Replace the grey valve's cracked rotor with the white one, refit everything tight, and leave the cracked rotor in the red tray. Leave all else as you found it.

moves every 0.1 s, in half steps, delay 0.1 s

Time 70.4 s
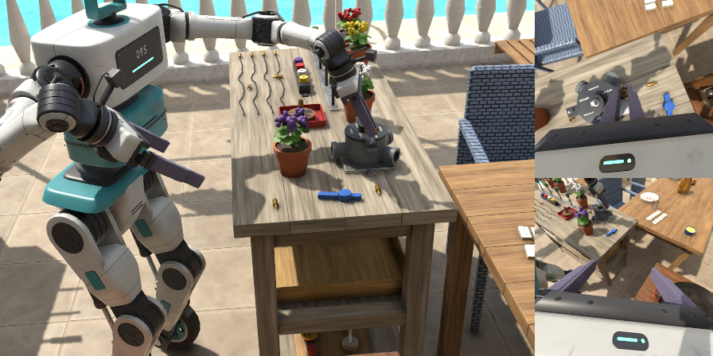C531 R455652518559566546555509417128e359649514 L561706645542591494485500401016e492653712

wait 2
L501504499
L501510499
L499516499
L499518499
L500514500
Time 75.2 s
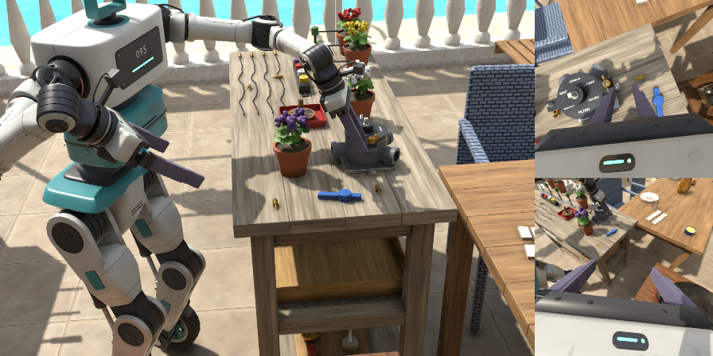C531 R455652518559566547555509417128e359649514 L552710638543590494485500401040e492655710

L572502519
L578500479
L547500451
L502498439
L458496452
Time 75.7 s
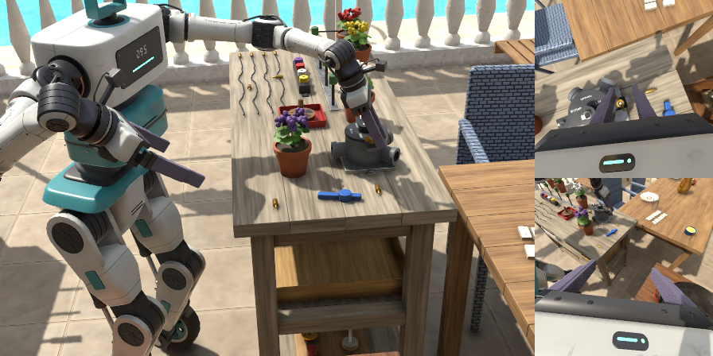C531 R455652518559566546555509417128e359649514 L567711640541591495486500401040e493654702

L424496477
L424502517
L449502548
L497500557
L542502543
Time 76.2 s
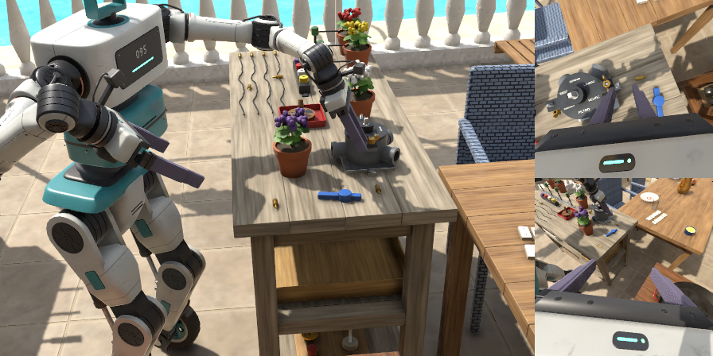C531 R455652518559566547555509417128e359649514 L552710638543590494485500401040e492655710

L556502526501500501460
L537502514
L513500507
hold
L500500500
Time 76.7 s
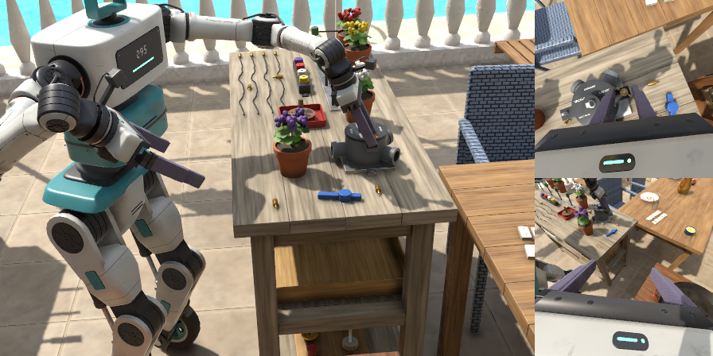C531 R455652518559566546555509417128e359649514 L561711645542591494485500401040e492655712

hold
hold
hold
hold
L501500501500512500500
L503500500500526500500
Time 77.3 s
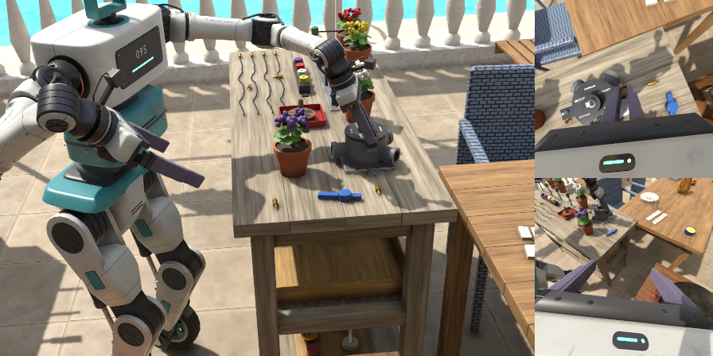C531 R455652518559566546555509417128e359649514 L560711645542591494484500401016e492655712

L503500500500532500500
L503500500500532500500
L503500500500532500500
L503500500500534500500
L500500500500534500500
